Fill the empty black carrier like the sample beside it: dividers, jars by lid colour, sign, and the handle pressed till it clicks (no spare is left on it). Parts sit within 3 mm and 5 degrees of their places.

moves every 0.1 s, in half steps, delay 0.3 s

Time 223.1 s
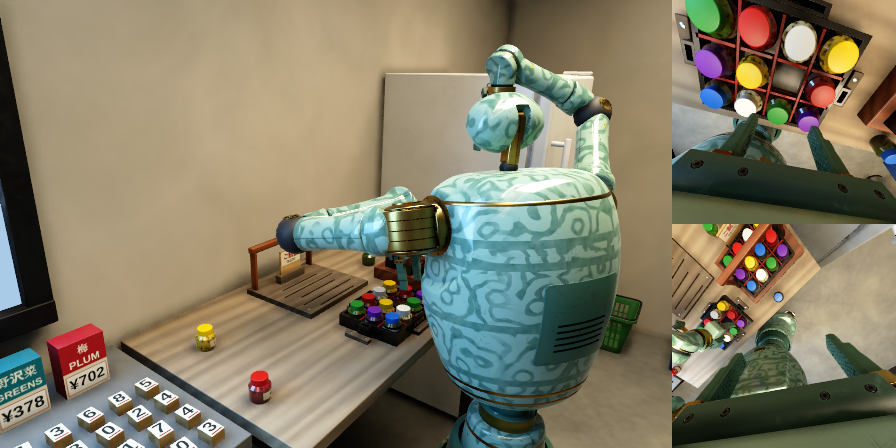C518 R611548577500600500592500539110e676524583 L556634546516598488556501583068e479591524

L585510573505488507500e594496564
L583510573507486507500e594496553
L583510573507486507500e597496545
L583510573507488507500e600496536
L580510569507488507500e603496528
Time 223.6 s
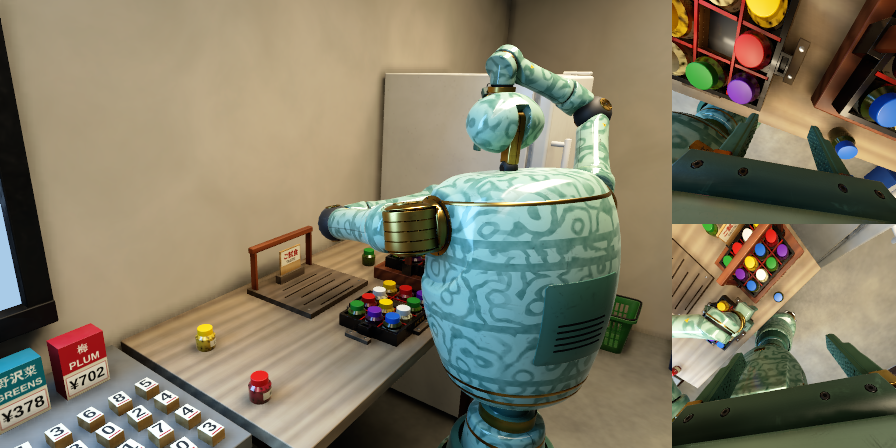C518 R611548577500600500592500539110e676524583 L579637566509599492545503589068e504591546

L571510563505488505500
L553510547505488505500
L532508530507488507500
L514502516
L505500503502498500500
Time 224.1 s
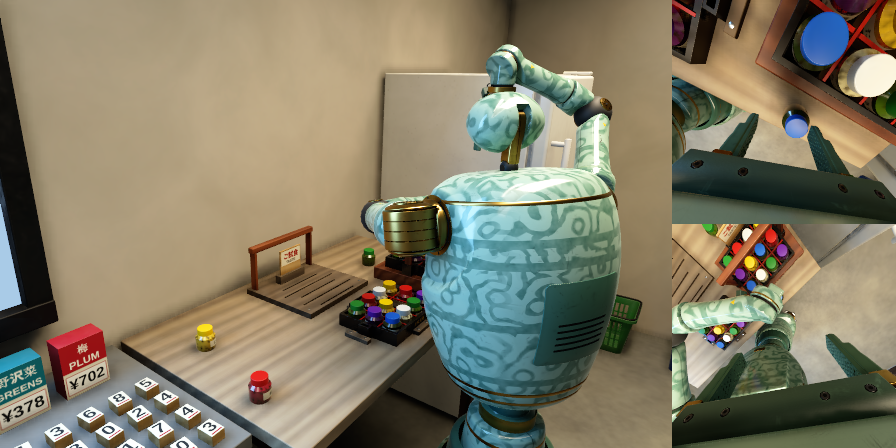C518 R611548577500600500592500539110e676524583 L600640584502600497534502594068e531589555

hold
hold
L500520500
L498538502
L498532500
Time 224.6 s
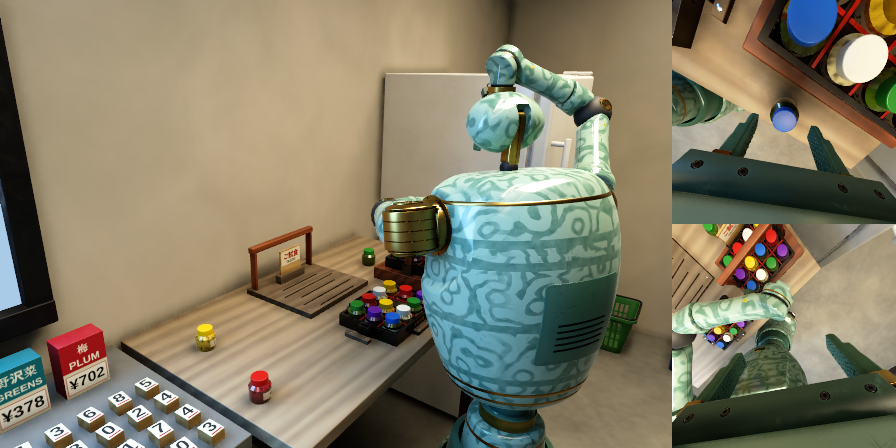C518 R611548577500600500592500539110e676524583 L603641587500600499530501596068e538589556

L500516500502498500460
L500506500
L500502498500500500500
hold
L500498498
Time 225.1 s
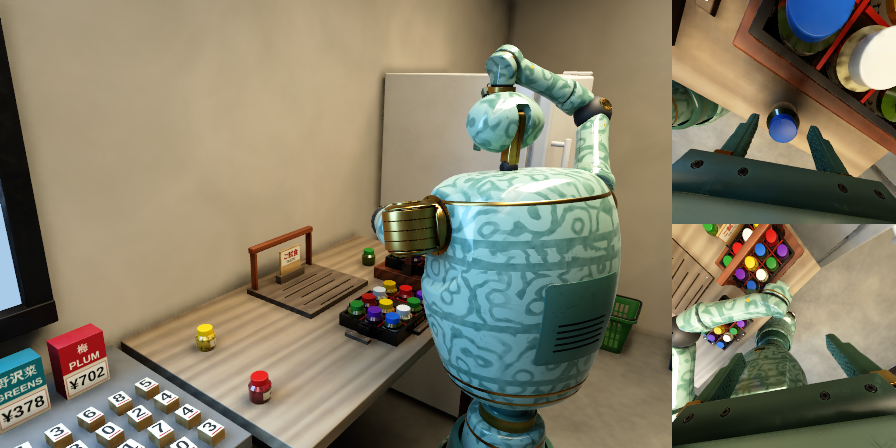C518 R611548577500600500592500539110e676524583 L603647587500600500529500596051e538593555

L500486498500496500491
L500468498500490500500
L500442498500488500500
L495418493500488500500
L479414477500488500500
L462426459498490500500
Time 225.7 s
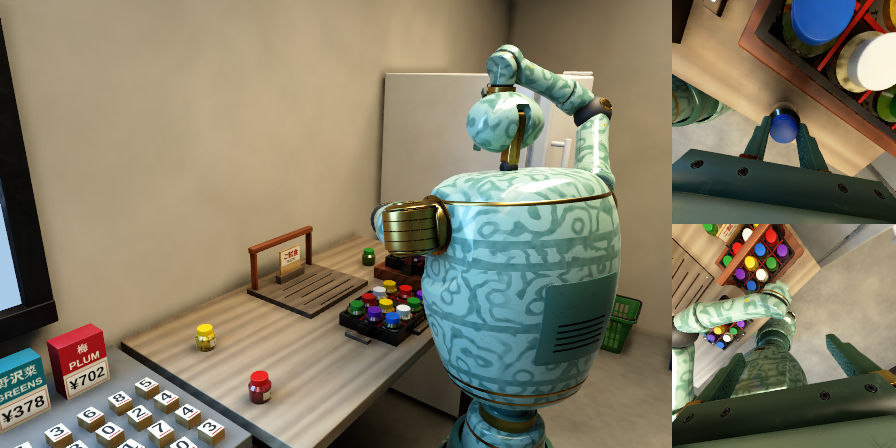C518 R611548577500600500592500539110e676524583 L603644587500600500526500597035e538591555

L446452443498490500500
L434476431498488500500e419476485
L425490424498488500500e412486478
L421498426498488502500e415488474
L418500431498488502500e414490466
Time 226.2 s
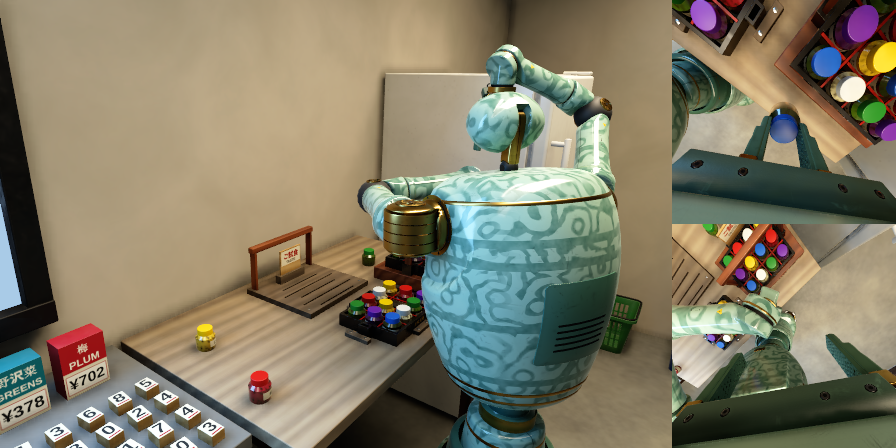C518 R611548577500600500592500539110e676524583 L595625579500600501515499599035e527576556

L412500438496490501500
L405500445496490501500
L404502451498488500500
L405508457498488502500e414508431
L408516461498488502500
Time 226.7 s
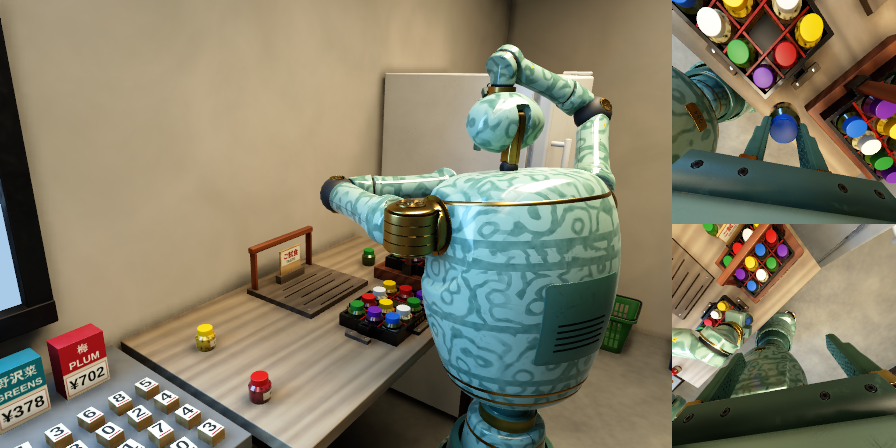C518 R611548577500600500592500539110e676524583 L573624561500600500504500600035e502573547

L425536466498490500500
L446554475500490500500
L470552486500488502500
L489536495500488502500
L498518500
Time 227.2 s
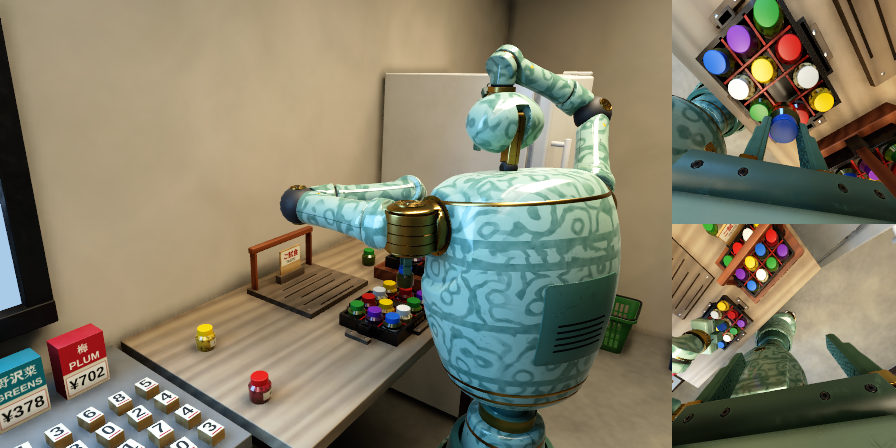C518 R611548577500600500592500539110e676524583 L549628550500600500493500600035e480576529

hold
hold
hold
L500504498
L500512498
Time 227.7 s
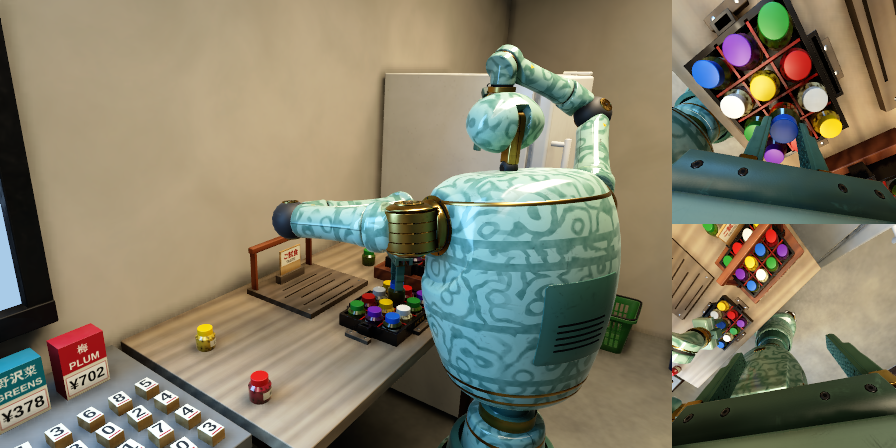C518 R611548577500600500592500539110e676524583 L545637548499600500486500599035e477582524

L500516498
L500518498
L500524500
L502528500
L502524498
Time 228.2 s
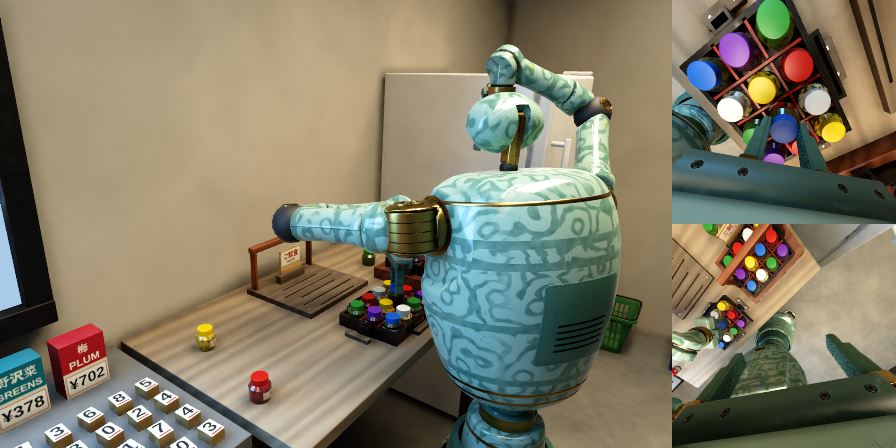C518 R611548577500600500592500539110e676524583 L545640548499600500486500599035e477584523

L500518498
hold
hold
hold
L500502500498500500511
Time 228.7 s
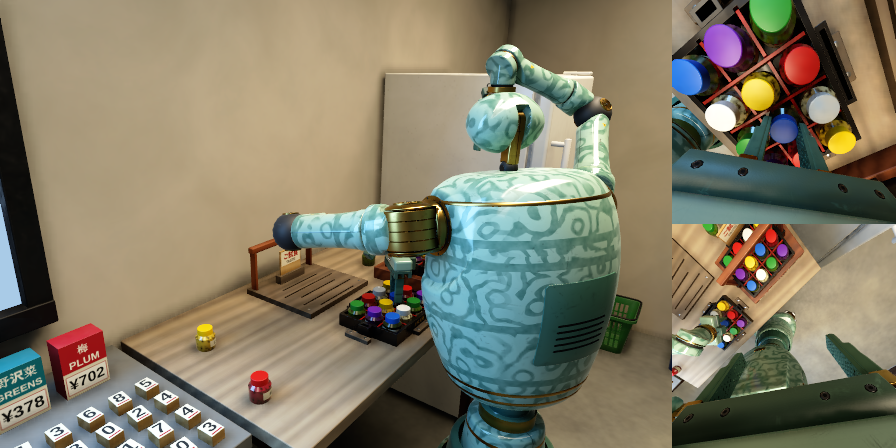C518 R611548577500600500592500539110e676524583 L545646548500600500486500599035e477589522

Le500508498
L500500500
hold
L502490500
L502478498
L500460500502504500500
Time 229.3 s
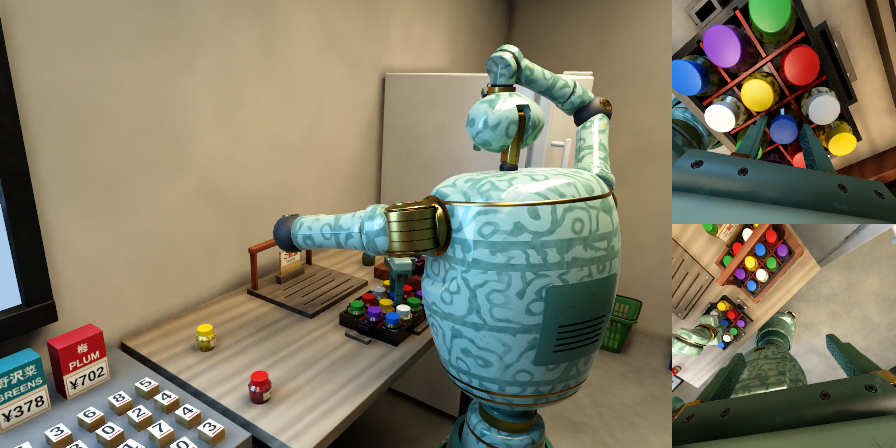C518 R611548577500600500592500539110e676524583 L545646548499600499486501599046e478590522

L496440501502512502500
L483430508501520504540
L465426521501522504540
L444438536501520504540
L426466547501520504522e477494463
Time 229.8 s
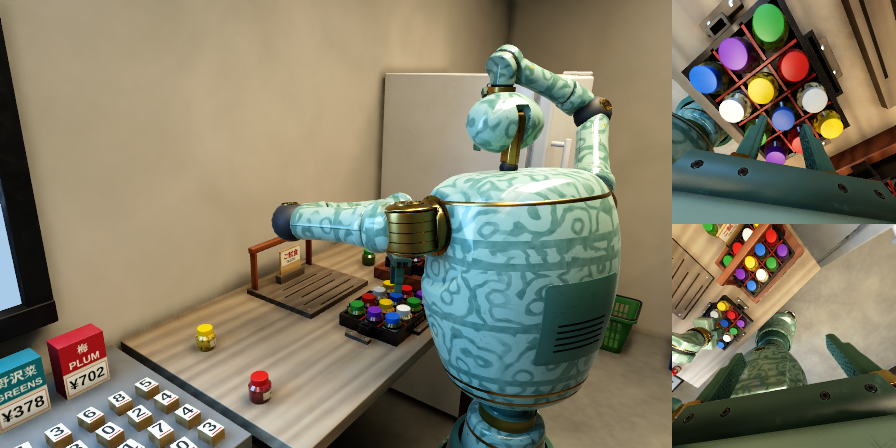C518 R611548577500600500592500539110e676524583 L544636548499600500492500600050e477583524

L413486555501520504500
L409496555501520504500
L409500557501520504500
L409500557503520506500
L411500557503520506500
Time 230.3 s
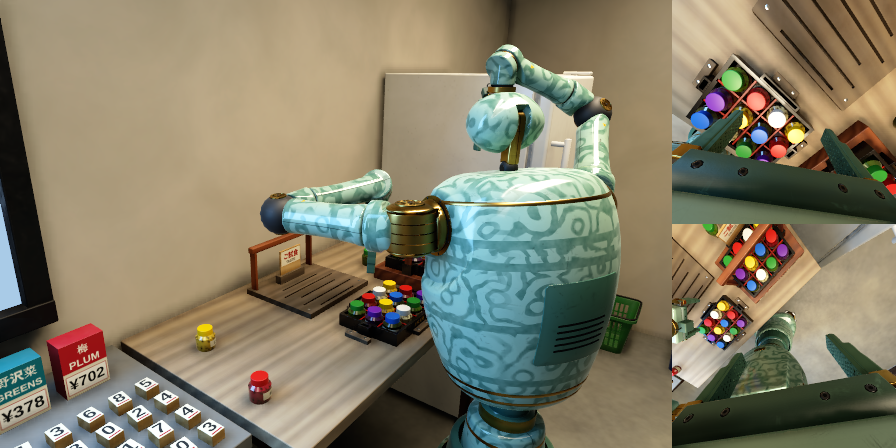C518 R611548577500600500592500539110e676524583 L526625560496600501512499599108e472576516

L411502555503520506500
L409502557503520506500
L409500557503520506500
L411500557503520506500
L411500557503520506500
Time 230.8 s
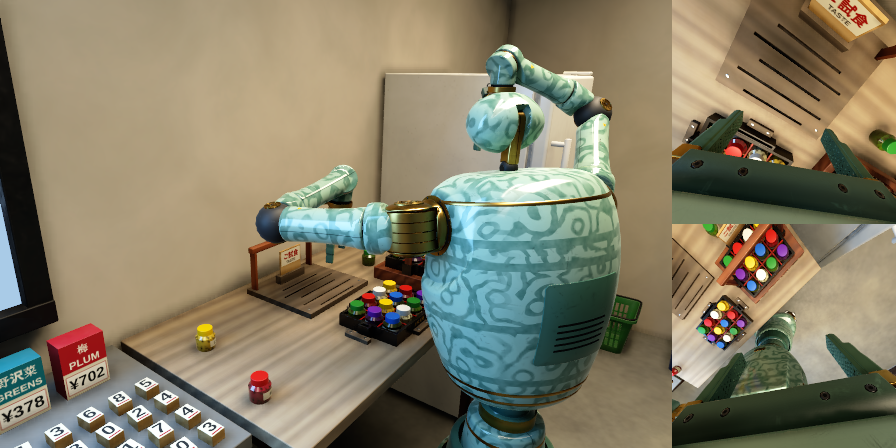C518 R611548577500600500592500539110e676524583 L501625575493600503531499595108e470580511

L413500557503520506500e518520530
L419502554503520506500
L435504541501520506500
L454506529501522506500
L476504517503516506500
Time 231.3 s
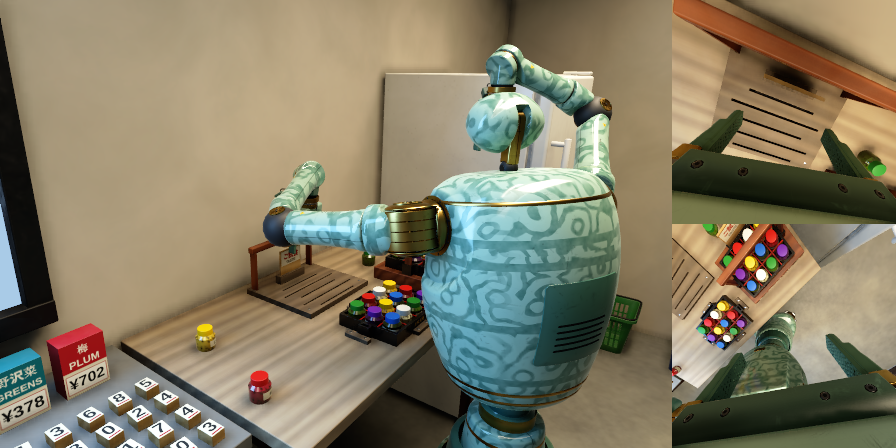C518 R611548577500600500592500539110e676524583 L477625591491599506549499587108e473584516

L491504507
L498502502502502502500
L502500500
hold
hold
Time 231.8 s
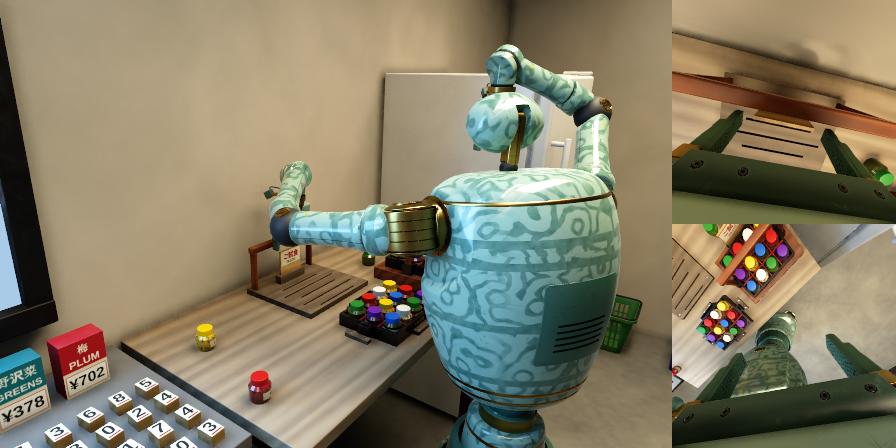C518 R611548577500600500592500539110e676524583 L468626596489599508560500580108e476586521

L502514500
L502530500500500502500
L502538500
L502534500
L500522500
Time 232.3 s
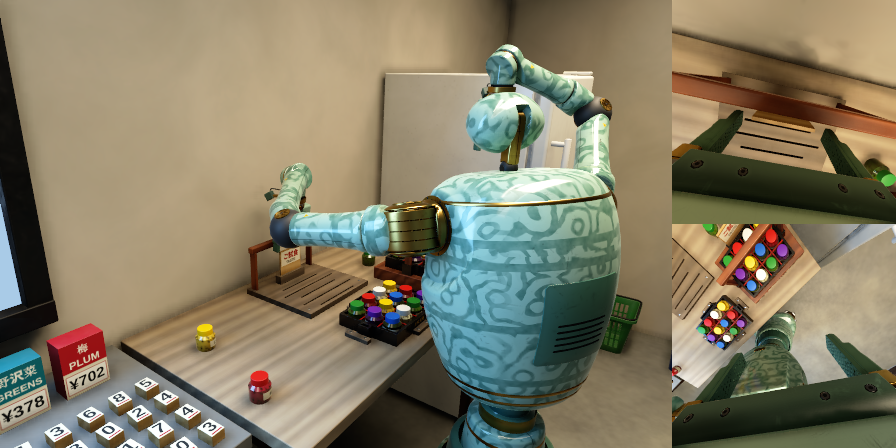C518 R611548577500600500592500539110e676524583 L468628597489599509560500580108e476587521

L500512498500498500474
hold
L500502500
L500502500
L500500500
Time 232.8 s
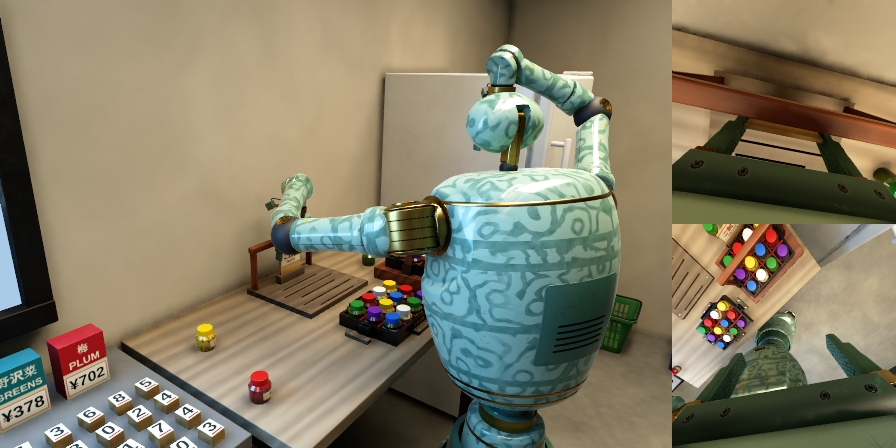C518 R611548577500600500592500539110e676524583 L468634597488599508560500580089e477591520

L500492500
L500482500500500500490
L502466498
L505458495
L524468481
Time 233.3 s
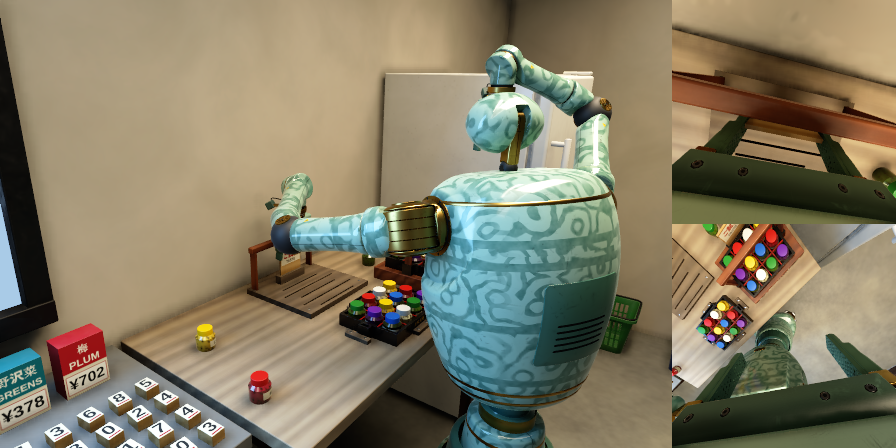C518 R611548577500600500592500539110e676524583 L468634597488599508560500580089e477591521

L546482465
L565492448
L580498438
L588500433
L588500435
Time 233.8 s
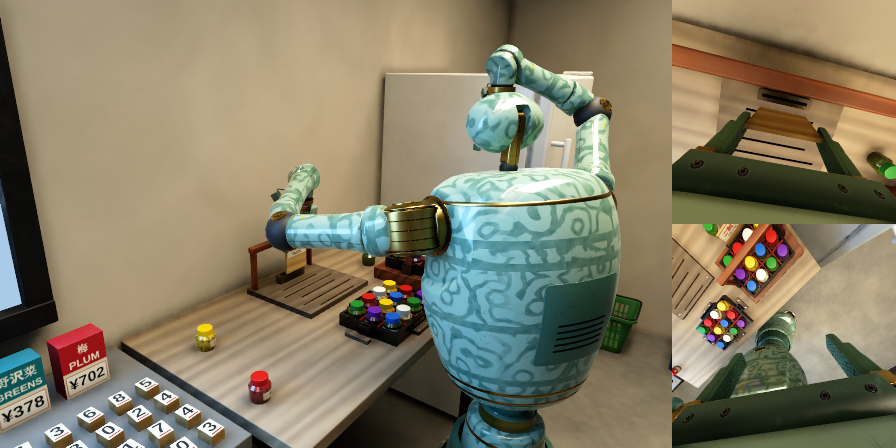C518 R611548577500600500592500539110e676524583 L475626592488599509560500580089e474587518

L588500433
L588500433
L588500433
L586500435
L582502438498502498500
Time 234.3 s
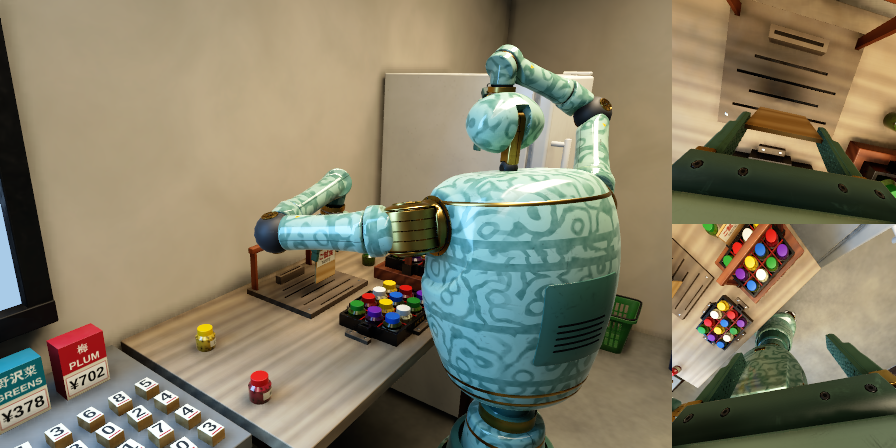C518 R611548577500600500592500539110e676524583 L498626574487599509560500580089e469585509

L575506443
L555514460498500498500
L531516477
L513512490
hold
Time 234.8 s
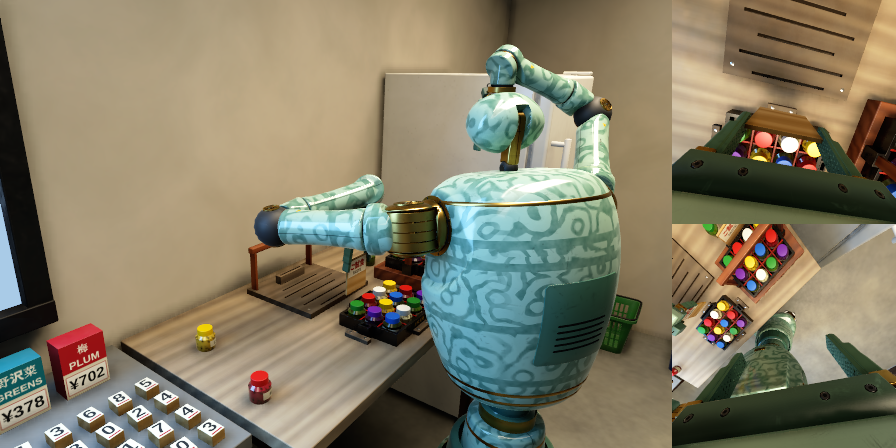C518 R611548577500600500592500539110e676524583 L519627558488599509560500580089e469582510

hold
hold
L502502500
L502506500502500502500
L500510500
L500512498
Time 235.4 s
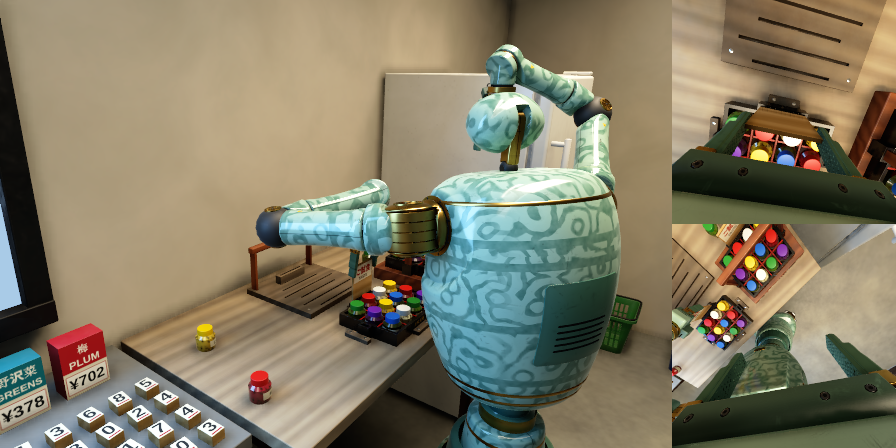C518 R611548577500600500592500539110e676524583 L522629557488599508560501580089e470583511

L500518498
L500522500
L500522500e503524495
L500518500
L500510500
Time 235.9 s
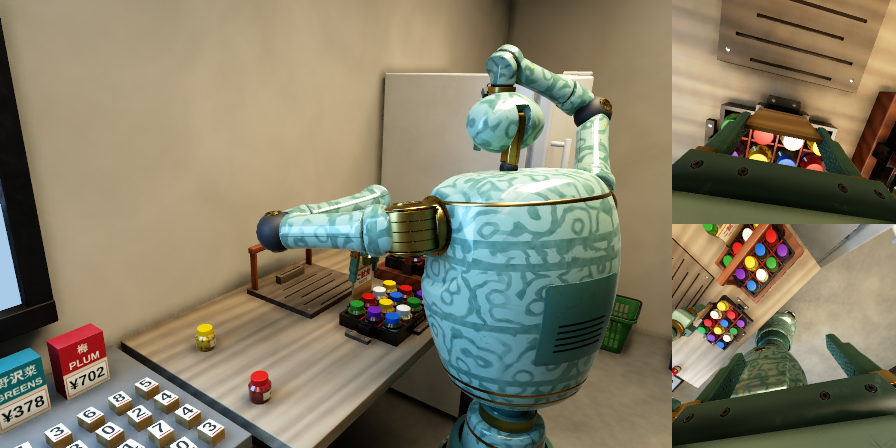C518 R611548577500600500592500539110e676524583 L522633556488599509560500580089e470585511

hold
hold
L500500500500500500515
hold
hold
hold
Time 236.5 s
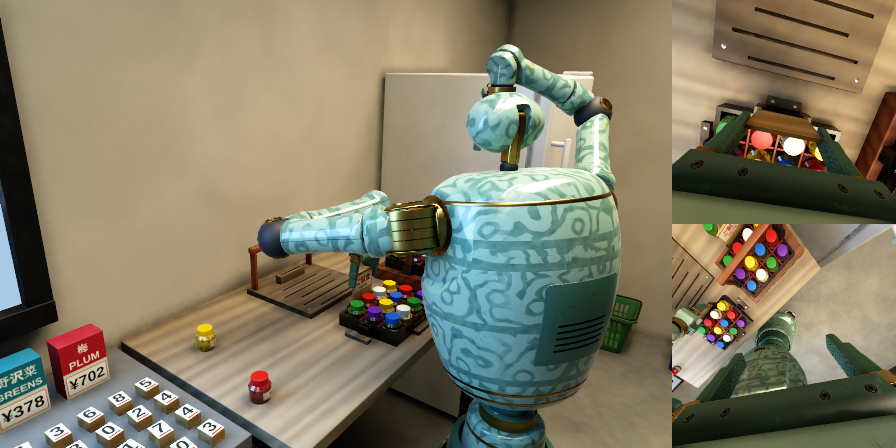C518 R611548577500600500592500539110e676524583 L522636556488599509560500580089e470589510

L502494498
L502482498
L500468500
L500458500
L498452500500490500500
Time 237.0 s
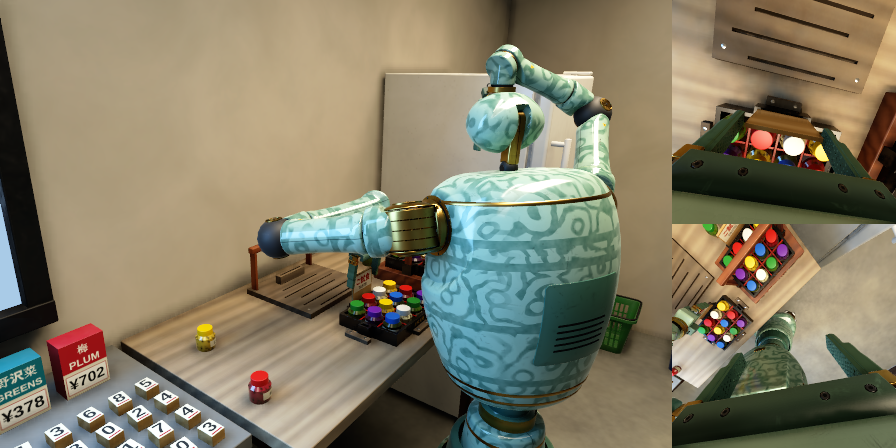C518 R611548577500600500592500539110e676524583 L522636556488599509560500580104e470589510

L494450503500476498500
L485454510499466496460
L471456520501462496460
L456464530501464496460
L445476538499464496472
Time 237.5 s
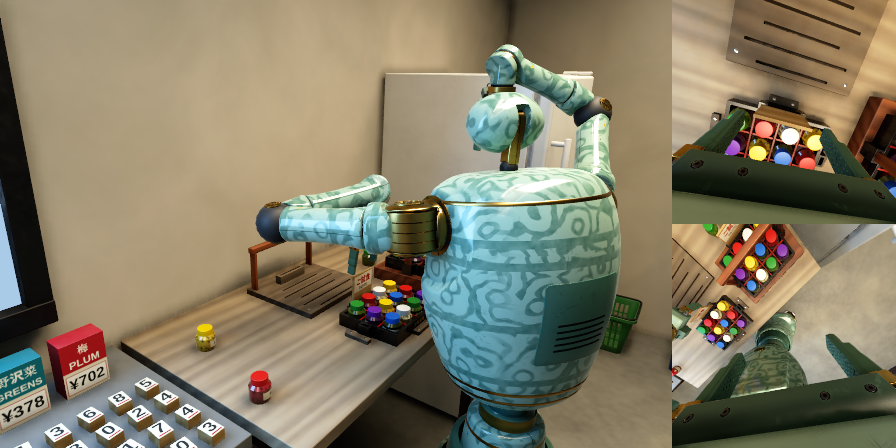C518 R611548577500600500592500539110e676524583 L522625557488599508553500585104e469579512

L440488545499462496500
L438496547501462496500
L436500547502464498500
L436500545502464498500
L438500545502464498500e506508513
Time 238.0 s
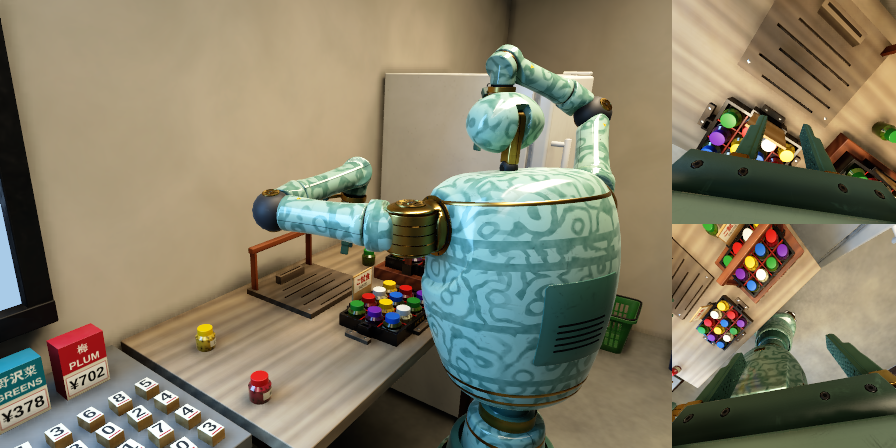C518 R611548577500600500592500539110e676524583 L509617566490599503520499598046e468573510

L438500547502462498500
L438500547502464498500
L438500545502464498500
L438500545502464498500
L438500547502464498500
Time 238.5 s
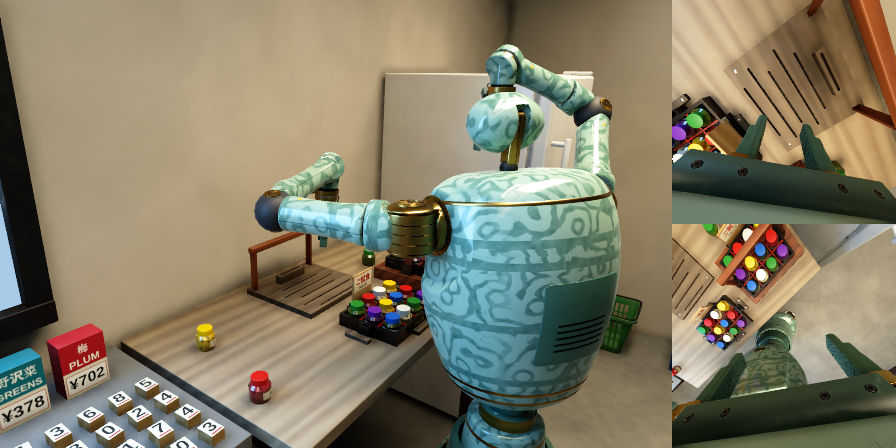C518 R611548577500600500592500539110e676524583 L492617579493600501484498599046e469573512

L438500549502462498500
L440500549502462498500
L443500542502464498500
L451500537502464498500
L464502529502462500500
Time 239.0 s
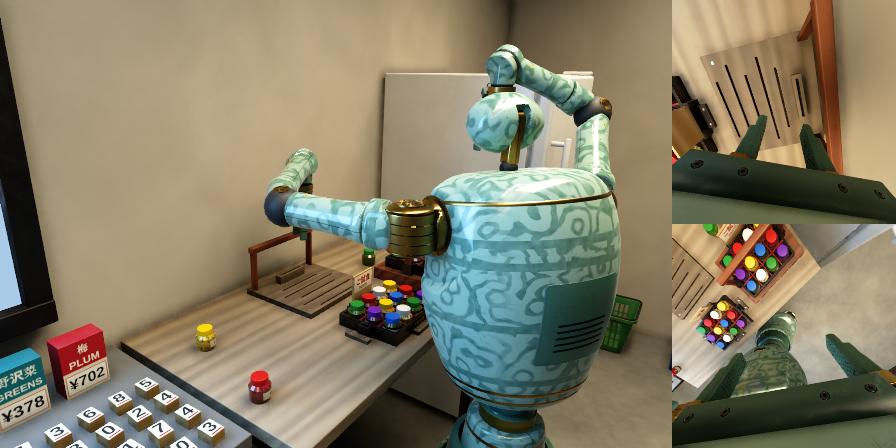C518 R611548577500600500592500539110e676524583 L475617592497600499451499587046e474573521

L478502519502464500500
L487502510502472500500
hold
hold
L502500500500500500500
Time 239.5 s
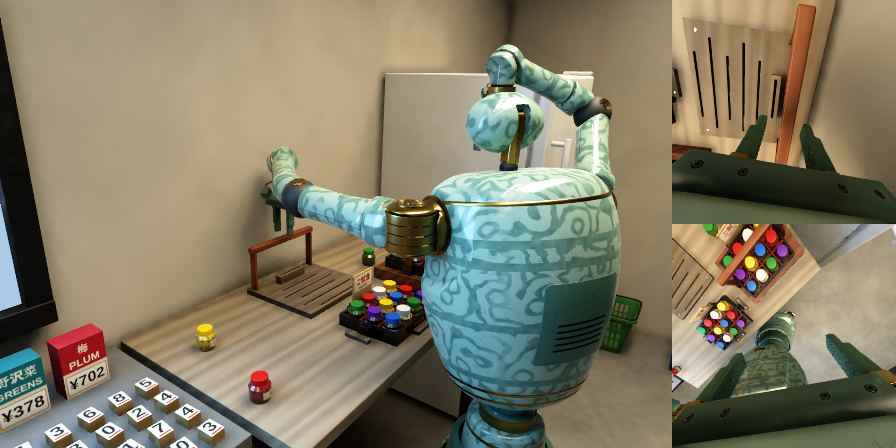C518 R611548577500600500592500539110e676524583 L463617600500600499426501567046e483571532

hold
hold
L500512498
L500524498
L500530500
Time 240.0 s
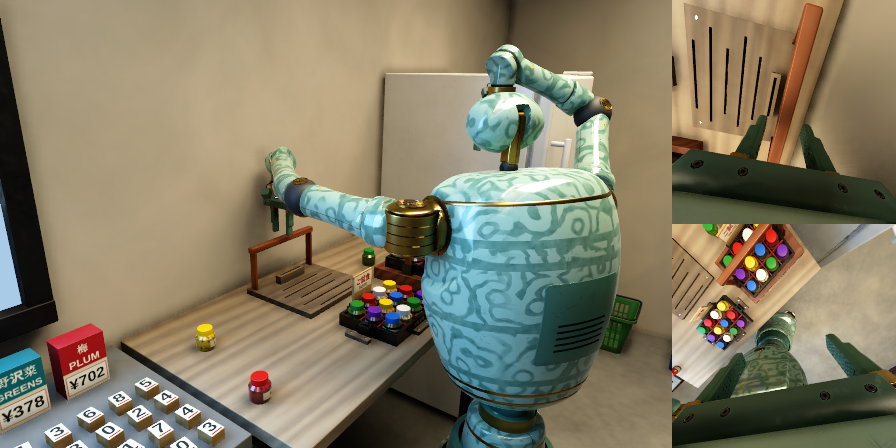C518 R611548577500600500592500539110e676524583 L462618601501600499420501560046e484571533

L500526500
L502518500
L500510498500500502460
L500504498500500502460
L500502500500500500460
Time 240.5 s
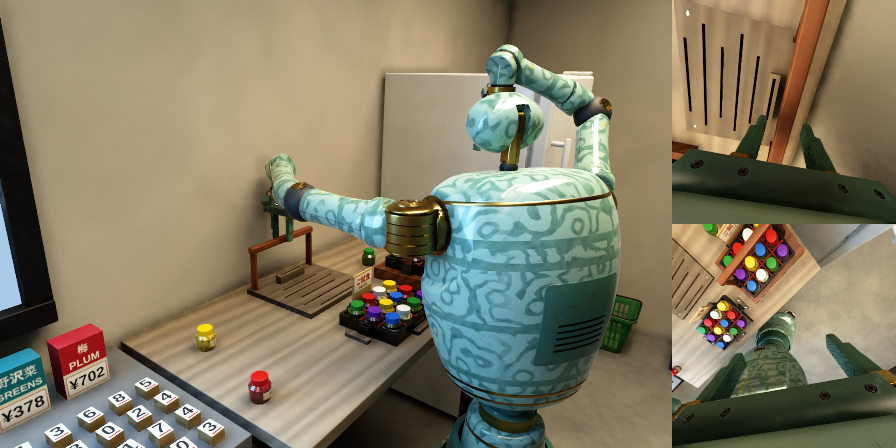C518 R611548577500600500592500539110e676524583 L462624601501600499420501560046e483574533

L500500500500500500481
hold
L500494500
L500484500
L502474498
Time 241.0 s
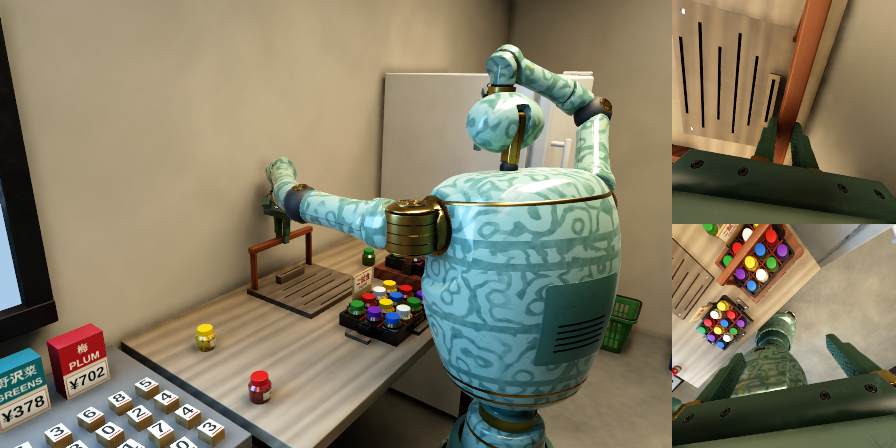C518 R611548577500600500592500539110e676524583 L462625601500600499420500560019e483575532

L503468495
L516462488
L535464473
L558476455
L577488443500500498500
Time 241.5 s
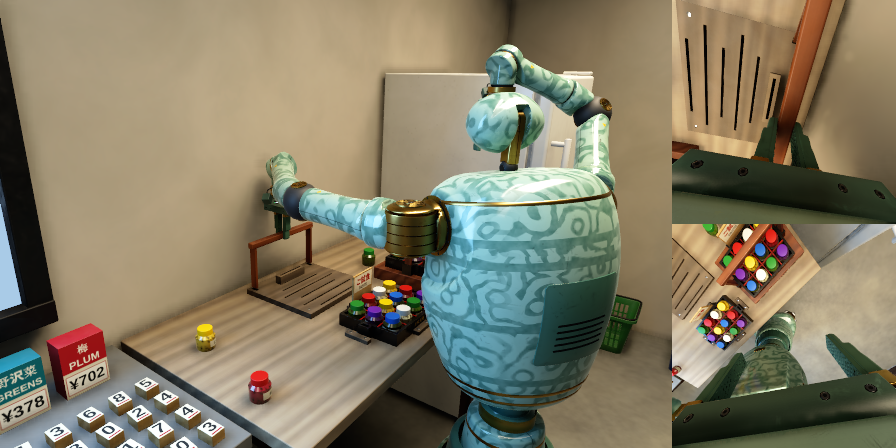C518 R611548577500600500592500539110e676524583 L463621601500600499420500560019e483573532

L584496436
L586500433
L586500435
L586498435
L584498436
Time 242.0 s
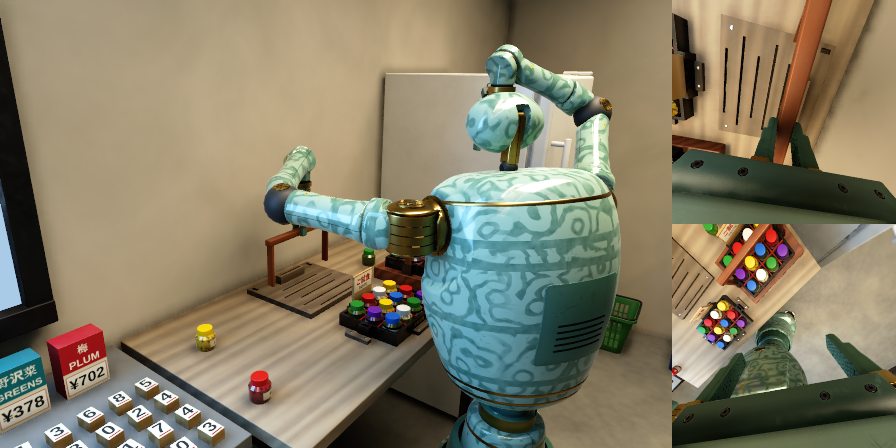C518 R611548577500600500592500539110e676524583 L479615589499600500420499560019e472571518

L584500436
L586498435
L588498435
L586500437
L584500438
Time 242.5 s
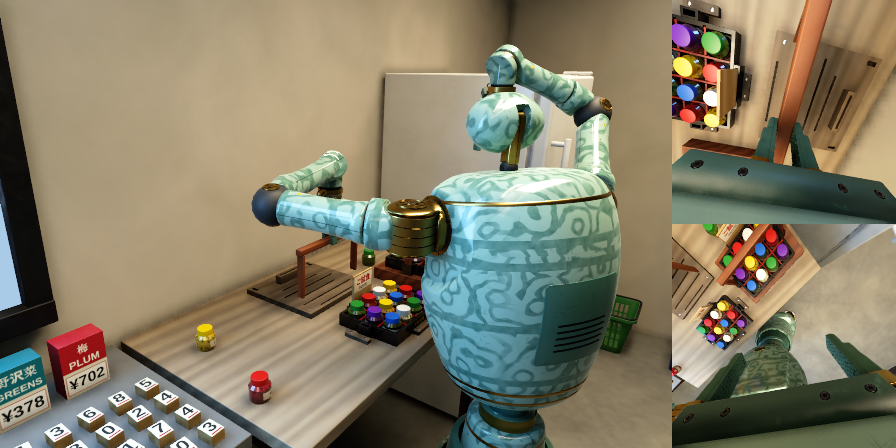C518 R611548577500600500592500539110e676524583 L501615572499600500420499560019e468569509

L584498436
L586498435
L580500440498500498500
L571502448
L553504460
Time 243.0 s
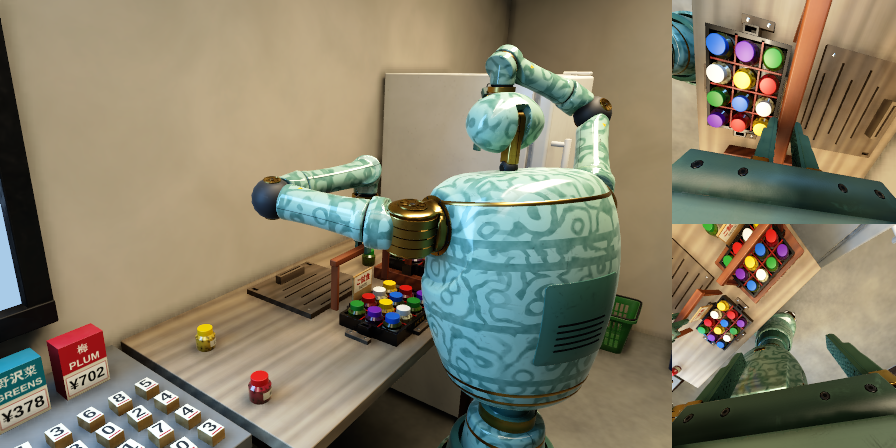C518 R611548577500600500592500539110e676524583 L524615555499600500420499560019e469565509

L533506475
L516504488
L505502495
hold
hold
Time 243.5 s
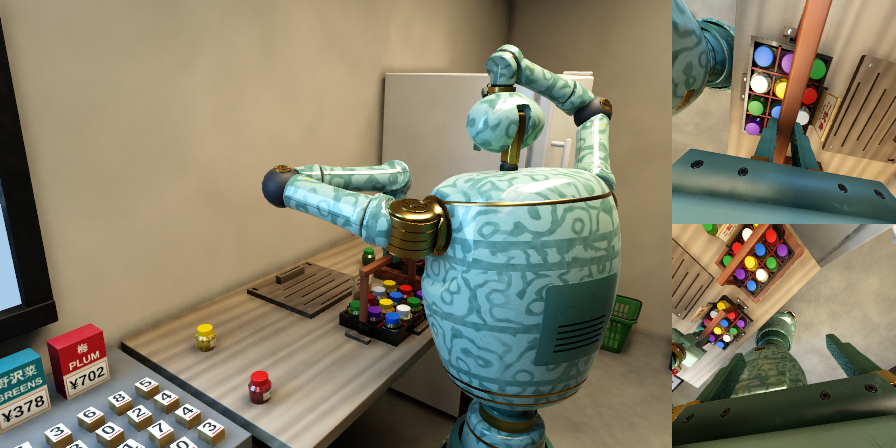C518 R611548577500600500592500539110e676524583 L540616543500600499420500560019e473561517

L500502500
L500508500
L500510500
L500512500
L502516500
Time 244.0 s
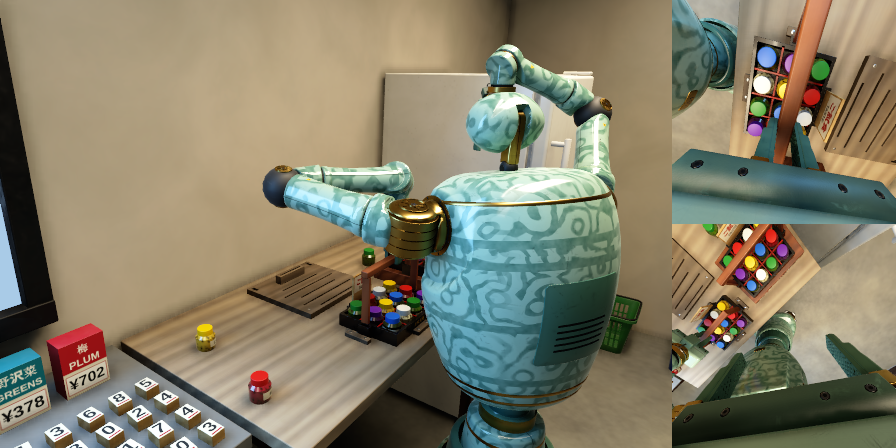C518 R611548577500600500592500539110e676524583 L541617542500600499420501560019e473561518

L502518498
L500518498
L500516500
L500514500
L500514500
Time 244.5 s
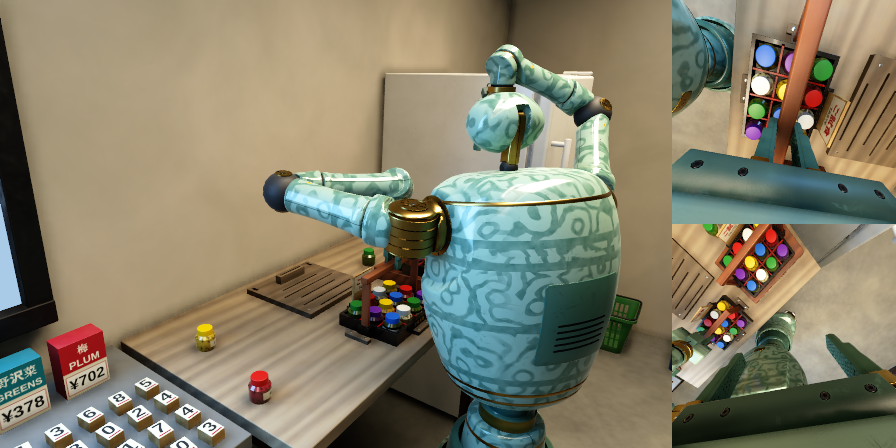C518 R611548577500600500592500539110e676524583 L541621542500600499420501560019e473564518

L500516498
L500520498
L500520500
hold
hold
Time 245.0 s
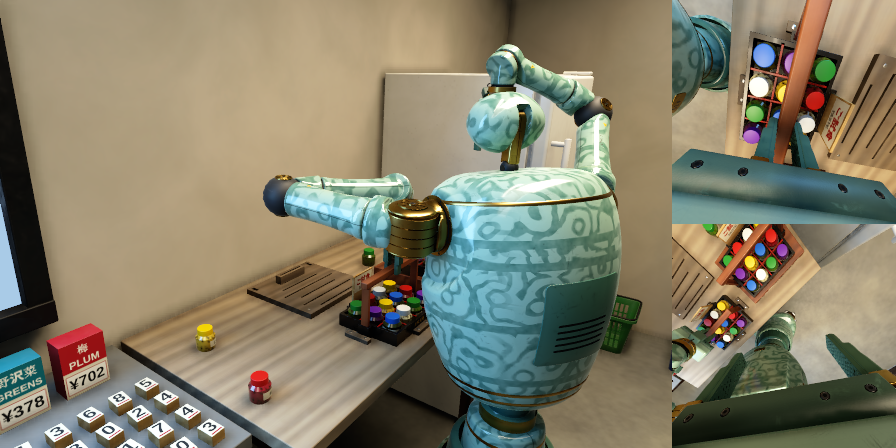C518 R611547576500600500592500539110e676524583 L541624542500600499420500560019e473566518

hold
L500512500
L500506500
L500500500
L500496500
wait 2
